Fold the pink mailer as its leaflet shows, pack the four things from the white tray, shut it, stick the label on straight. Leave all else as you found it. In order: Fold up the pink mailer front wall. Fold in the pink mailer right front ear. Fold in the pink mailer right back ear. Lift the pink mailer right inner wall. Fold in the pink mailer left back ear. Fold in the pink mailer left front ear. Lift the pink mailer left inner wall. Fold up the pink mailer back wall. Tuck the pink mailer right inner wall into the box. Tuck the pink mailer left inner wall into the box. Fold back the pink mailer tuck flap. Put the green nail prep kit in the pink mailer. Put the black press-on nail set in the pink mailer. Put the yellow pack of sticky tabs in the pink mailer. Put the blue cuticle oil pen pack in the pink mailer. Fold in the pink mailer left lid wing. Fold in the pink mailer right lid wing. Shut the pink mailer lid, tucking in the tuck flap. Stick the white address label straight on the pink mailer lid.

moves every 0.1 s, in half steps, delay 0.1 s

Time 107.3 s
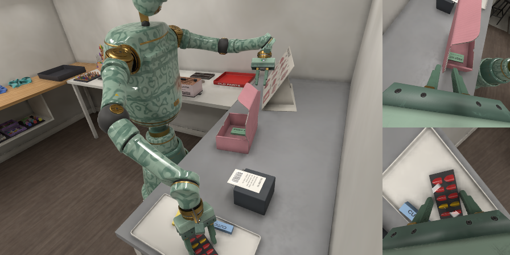C531 R489663346513596476413500452065e432573397 L572611516474579444409499541028e540578602

R498498502500500500497
R498498500500500500497
R500498500500500500497
R500500500500500500497
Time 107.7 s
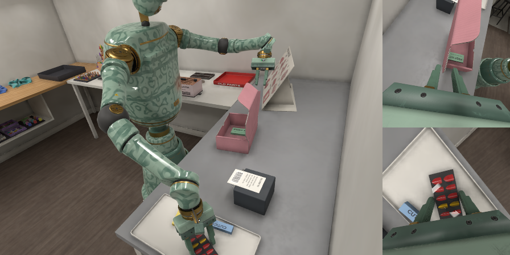C531 R489663346513596476413500452059e431573397 L572611516474579444409499541028e540578602

R500500500500500500497
R500500502500500500497
R500498502500500500497
hold
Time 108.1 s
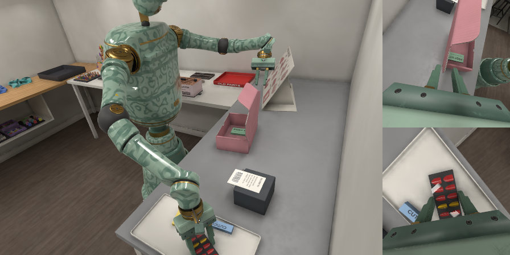C531 R489663347513596476413500452056e432573397 L572611516474579444409499541028e540578602

R500492500500500500497
R497480503
R496458507500500500497
R493438511e466458488
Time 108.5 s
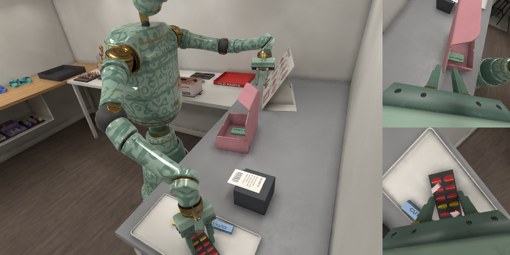C531 R489658347513596476413500451056e429570396 L572611516474579444409499541028e540578602

R493442511
R495472505
R500494500500500500500
hold
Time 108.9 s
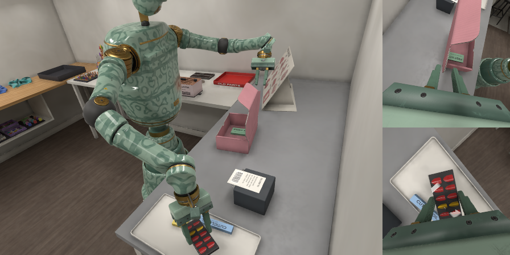C531 R488651349513596476413500451056e425566395 L572611516474579444409499541028e540577602

R500498500
R502488517500498500500
R513468542500494500500
R525450571500488500500
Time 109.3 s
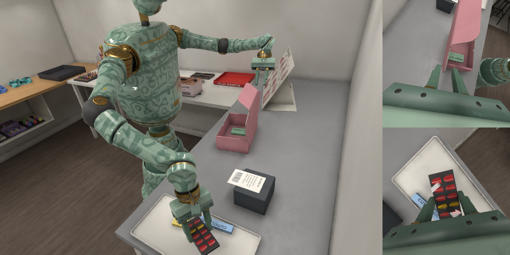C531 R489648353514596476414500450056e423564395 L572611516474579444409499541028e540577602

R534436596500484500500
R540442616500482500500
R543464627502480500500
R546486633502478500500e525496499
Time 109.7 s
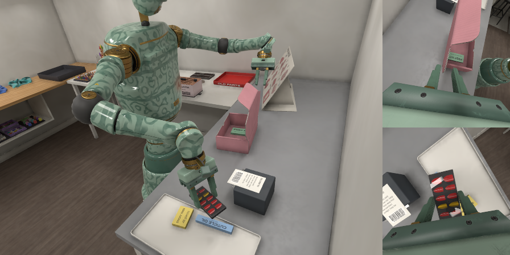C531 R496637373517596477420500440056e419560394 L572611516474579444409499541028e540577602

R547496636500478500500
R547498638500478500500
R545500639502478500500
R545500637502478500500
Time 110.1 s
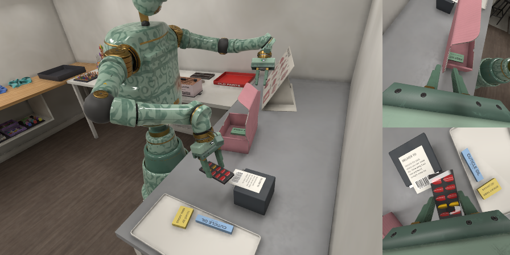C531 R506636403520596480431499428056e427561394 L572611516474579444409499541028e540577602

R547500636502478500500e582510516
R547500636502478498500e591508525
R547498638500478498500
R545498637500478500500
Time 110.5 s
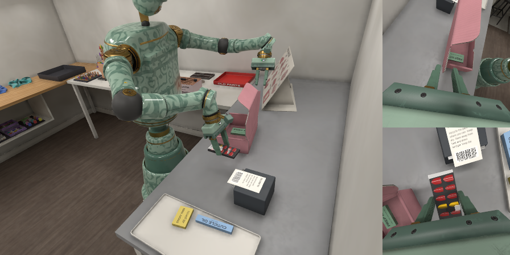C531 R516636433523596484444500417056e445564398 L572611516474579444409499541028e540577602

R545500635500480500500
R547500627502482500500
R551500618502484500500
R551506600500490498500
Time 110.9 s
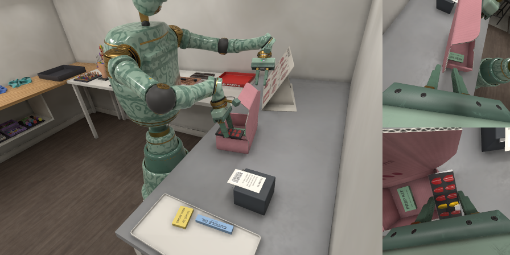C531 R528637465524596488458500409056e472568415 L572611516474579444409499541028e540577602

R548518576
R536542549
R516570520
R502586502
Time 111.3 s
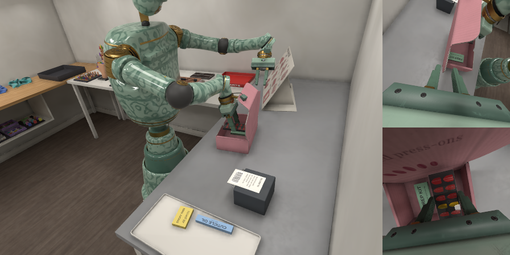C531 R536646477525596488459500409056e480575427 L572611516474579444409499541028e540577602

R497584497
R497568495
R497546495
R498524498
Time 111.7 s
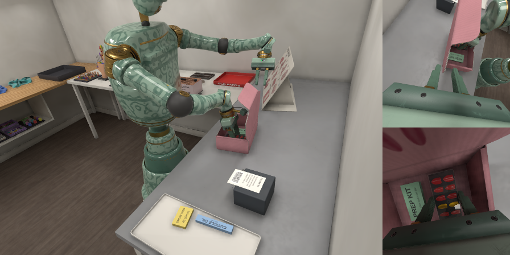C531 R536660477525596489459500409056e479583429 L572611516474579444409499541028e540577602

R498508498
R498502498500498500500
hold
hold
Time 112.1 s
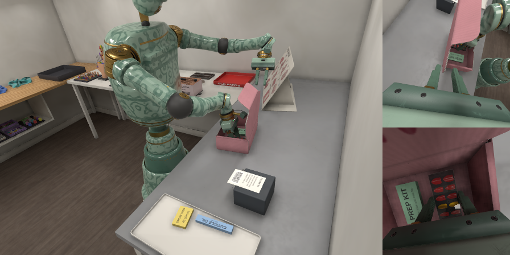C531 R536662476525596489460500408056e478585430 L572611516474579444409499541028e540577602

R498498500500500500511
hold
hold
hold
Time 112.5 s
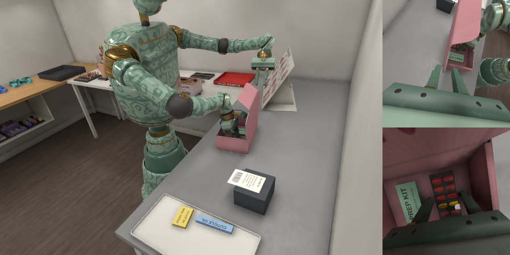C531 R536662476525596489460500408067e478584430 L572611516474579444409499541028e540577602

R500486500
R498464502e506474491
R491438502
R484412498500502500500
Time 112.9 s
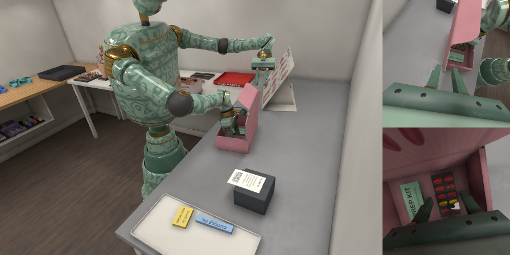C531 R535656476525596489460500408067e479582429 L572611516474579444409499541028e540577602

R471406483
R454416459500502500500
R439442425500514500500
R428472394500534502500
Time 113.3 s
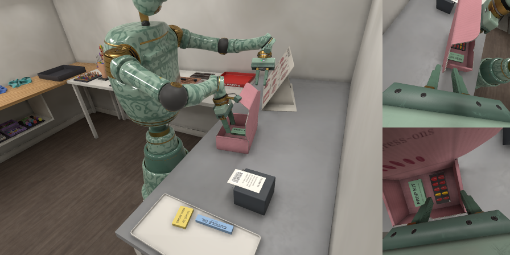C531 R528638470526596489458501409067e476571419 L572611516474579444409499541028e539577602

R423492376500552502503
R423498370500562502500
R421500369500564502500
R421502369500564502500
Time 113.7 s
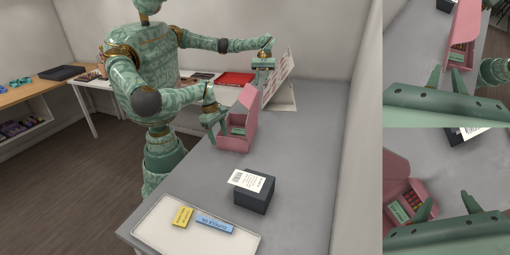C531 R512636444519596480426501432070e457565404 L572611516474579444409499541028e539577602

R421502367498566500500
R421500369498566502500
R421500369500566502503
R423502370500566502500
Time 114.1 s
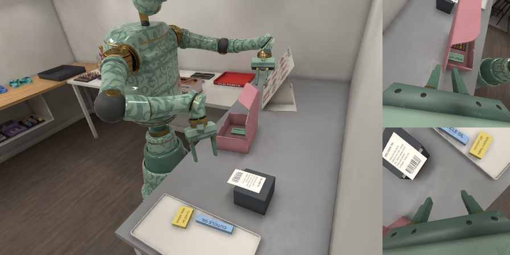C531 R493636412506596474402500481073e429561395 L572611516474579444409499541028e539577602

R424516374498564502500
R427538379498560500500
R436550393498552500500
R448548414498542502500e485502501
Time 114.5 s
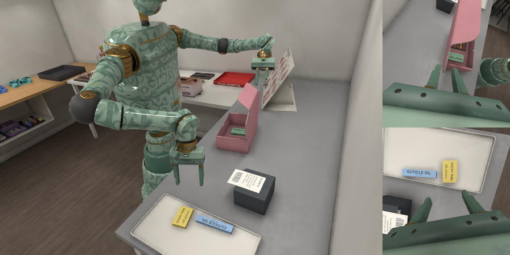C531 R479642388494596474402500521073e417560394 L572611516474579444409499541028e539577602

R466534443498528502500e498500500
R487512477498512500500
hold
R500498500
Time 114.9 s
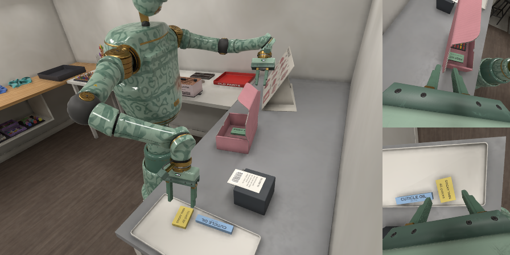C531 R474648378489596475408500538073e416560394 L572611516474579444409499541028e540578602

hold
hold
R498520498500500500496
R497542493
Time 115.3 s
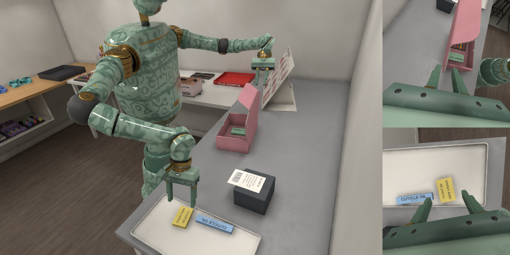C531 R474650378490596474407500538069e416561394 L572611516474579444409499541028e540578602

R496554491500500500496
R496554489500498500500
R496544491
R497530495
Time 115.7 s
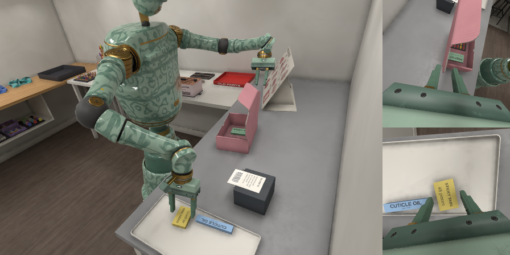C531 R473661375489596475407500537065e420565395 L572611516474579444409499541028e540578602

R496514499
hold
hold
R500498500500500500497
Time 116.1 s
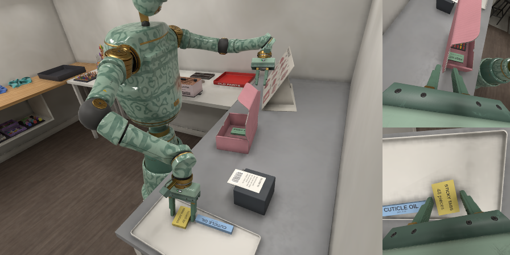C531 R473663375490596475407500537065e421566395 L572611516474579444409499541028e540578602

hold
R500500500500500500497
hold
R500498500500500500497
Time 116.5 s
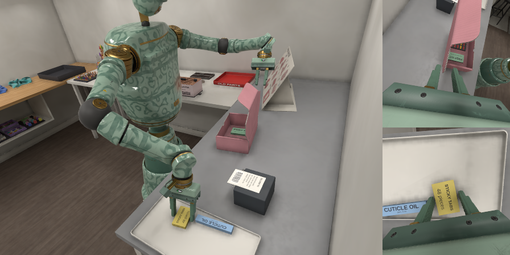C531 R473663375489596475407500538059e421566395 L572611516474579444409499541028e540578602

hold
R498500502500500500497
R498500502
R500500500500500500497
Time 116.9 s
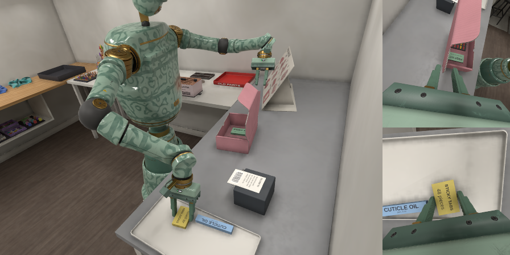C531 R473663375489596475407500538053e421566395 L572611516474579444409499541028e540578602

R500498500
R500498500500500500497
hold
R500498502500500500497
R499486504500500500497
R501470504500500500497
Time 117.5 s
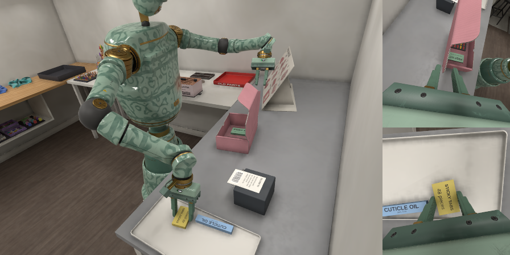C531 R473663375489596475407500538050e421566395 L572611516474579444409499541028e540578602

R504448509500500500497
R505436513
R504456509500500500497
R500486502
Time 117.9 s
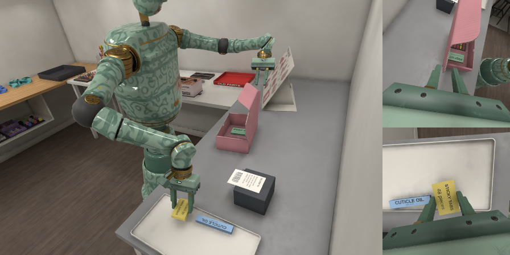C531 R474653377490596474407500537049e417562394 L572611516474579444409499541028e540578602

hold
hold
R500498502
hold
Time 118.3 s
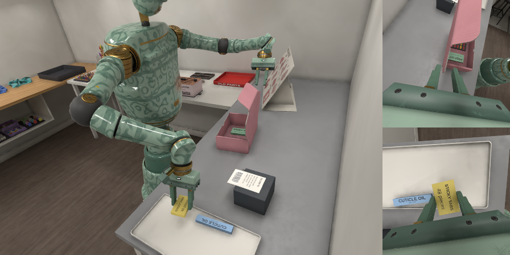C531 R474651377489596475407500537049e417562394 L572611516474579444409499541028e540578602

R509488514500494500500
R522470538500484500500
R539450564500472500500
R554434588500460500500e517484498
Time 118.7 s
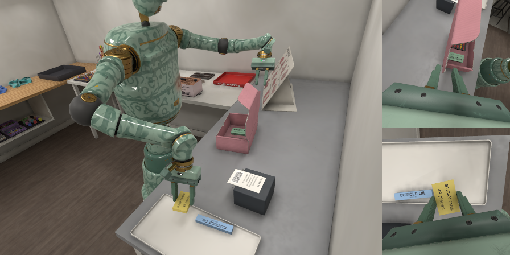C531 R476648381491596474405500532049e417561394 L572611516474579444409499541028e540578602

R565442605500452500500e537488498
R571466614500448500500e562496500
R573488621502444500500
R575496623502444500500
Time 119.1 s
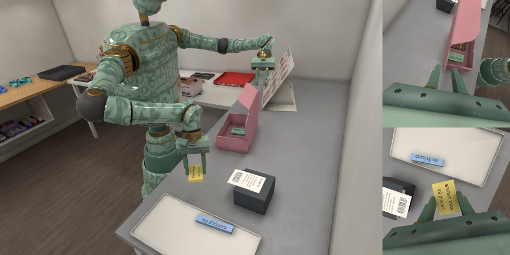C531 R489637403501596472400500498049e425559394 L572611516474579444409499541028e540578602

R574500625502444500500
R575500623500442500500
R575500623500442498500
R574500625502444498500
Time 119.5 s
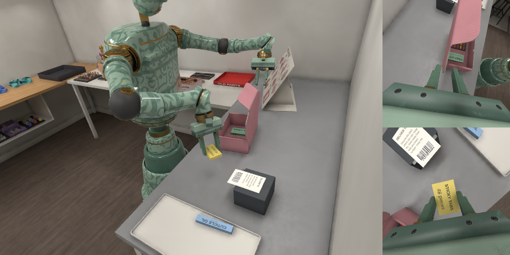C531 R505636430512596475410499456049e446563399 L572611516474579444409499541028e540578602

R575500623502444500500
R575500623502444500500
R573500621502446500500
R572500619500452498500
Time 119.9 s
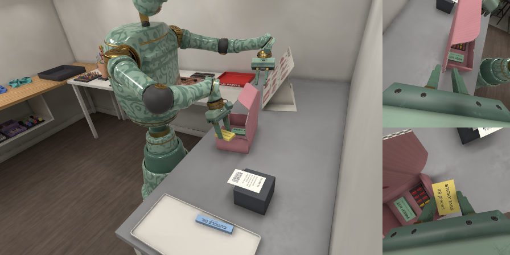C531 R524636461522596484441499419049e472568415 L572611516474579444409499541028e540578602

R568500610500466498500
R560500598502484498500
R556502588
R553506584
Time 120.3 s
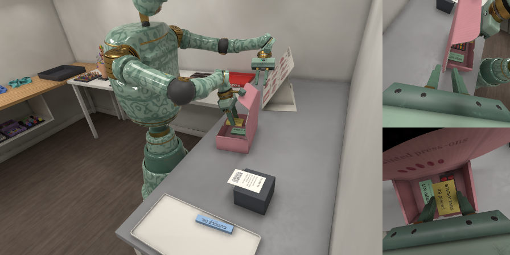C531 R538637484525596489460500408049e487570433 L572611516474579444409499541028e540578602

R541526565
R523558534
R508578510500500498500
R500582500e491542521
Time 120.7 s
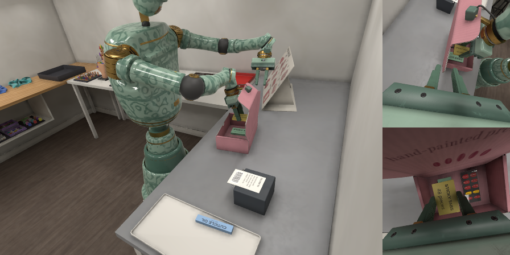C531 R545643496525596489460500409049e491575444 L572611517474579444409499541028e540578602

R498568498
R499546496
R499526496
R498510498
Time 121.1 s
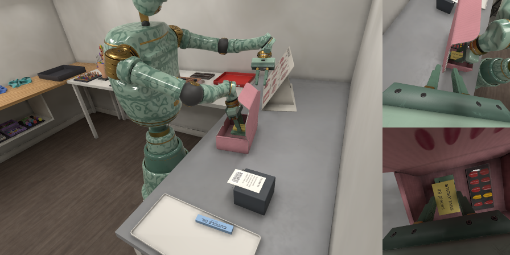C531 R545657497525596489460500409049e489583448 L572611516474579444409499541028e540577602

hold
hold
hold
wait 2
R498498498
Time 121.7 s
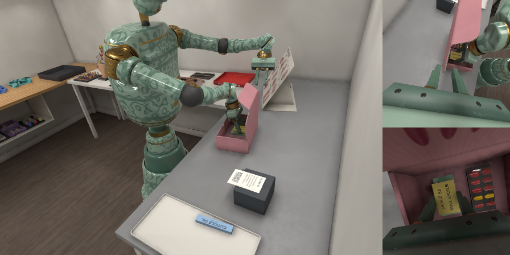C531 R545659496525596489459500409049e489583448 L572611516474579444409499541028e540578602

hold
hold
hold
R500498500500500500511
hold
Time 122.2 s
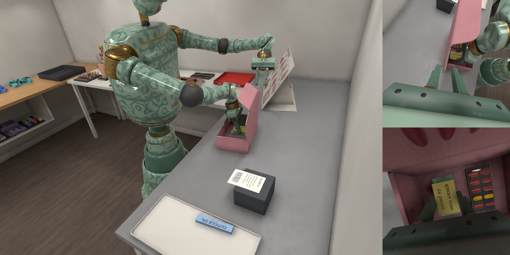C531 R545659496525596489459500409051e488583448 L572611516474579444409499541028e540578602

hold
hold
R498488502
R496464501
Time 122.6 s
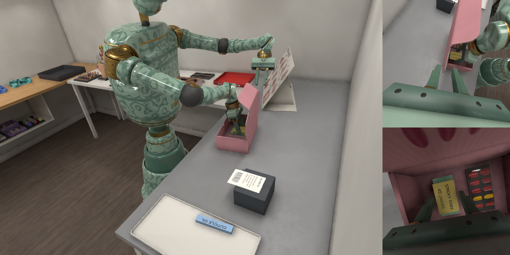C531 R545658496525596489459500409060e489583447 L572611516474579444409499541028e540578602

R490436500
R478412497
R461412475
R443432436
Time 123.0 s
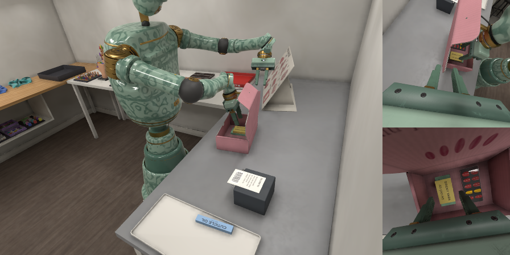C531 R540641494526596489460501408060e489574439 L572611517474579444409499541028e540577602

R436458400500502502497
R443484372500502502497
R450498358500502502500
R451502354
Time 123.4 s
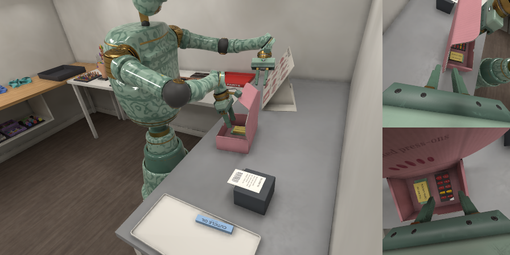C531 R528636468526596489459501409057e473569416 L572611516474579444409499541028e540578602

R451502354500502502500
R451500354
R453500354500502502496
R452500356
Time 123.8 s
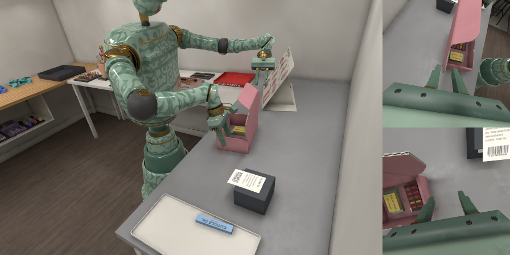C531 R518636436525596489458501409053e448566400 L572611516474579444409499541028e540578602

R452500356e398476469
R454500356498504500500
R454500356498504500497
R452500358500502502500
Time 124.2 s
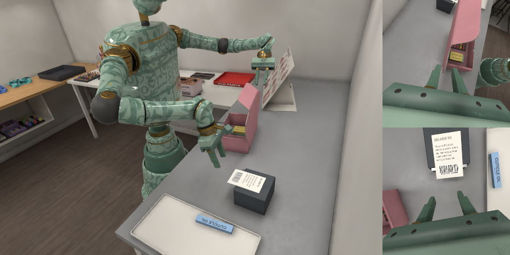C531 R509636408525596488456500410050e431562395 L572611516474579444409499541028e539577602

R454514360
R457538365
R461550383
R470548405498502500500
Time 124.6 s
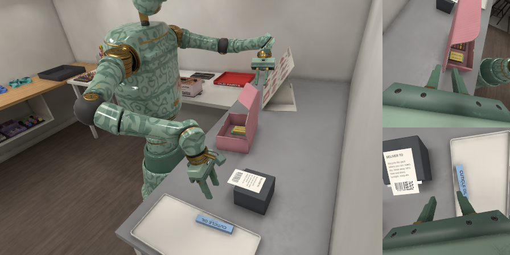C531 R499643375525596488456500410050e419563394 L572611516474579444409499541028e539577602

R481534438498502500497
R491516475
hold
hold
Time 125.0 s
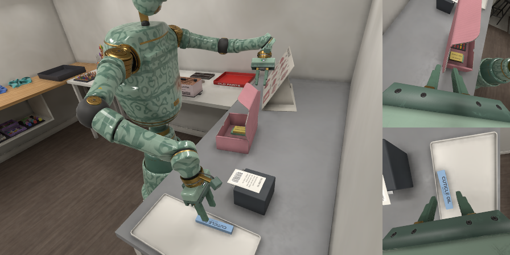C531 R496648366525596488455500411047e420564395 L572611516474579444409499541028e539577602

hold
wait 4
R500498502
hold
hold
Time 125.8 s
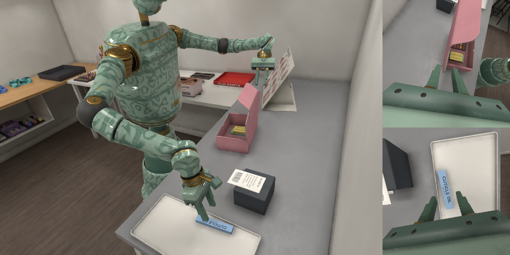C531 R497648367525596487455500411047e420564395 L572611516474579444409499541028e539577602

R500500500
hold
R493516505500500500497
R479542510
R479556510500498500497
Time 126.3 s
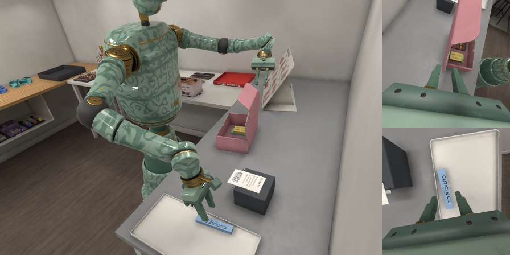C531 R495652368524596487455500411044e420566395 L572611516474579444409499541028e539577602

R491550502e516514502
R502536498500500500497
R507524497
R502516500
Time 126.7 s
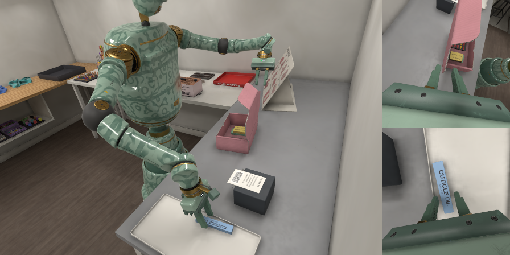C531 R494661368524596487455500411038e423568395 L572611516474579444409499541028e540578602

hold
hold
R500498500500500500497
hold
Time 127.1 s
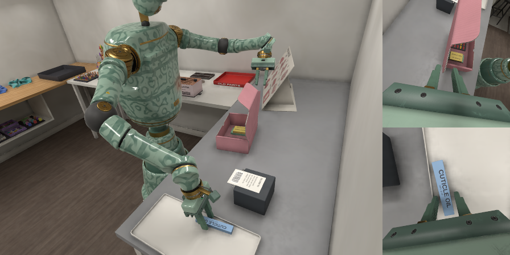C531 R494662368524596487455500411035e424569396 L572611516474579444409499541028e540577602

R498498500500500500497
hold
R500500500500500500497
hold
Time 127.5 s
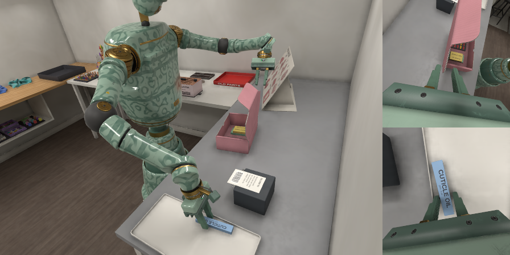C531 R494662368524596488455500411029e424569396 L572611516474579444409499541028e540578602

R500500500500500500497
hold
R498498502500500500497
hold
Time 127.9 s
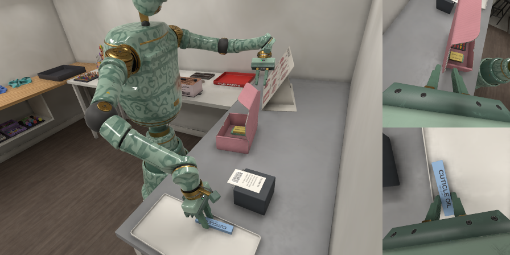C531 R494662368524596488455500411024e424569396 L572611516474579444409499541028e540578602

R500498500500500500497
hold
R500496500500500498497
R498486502500500498497
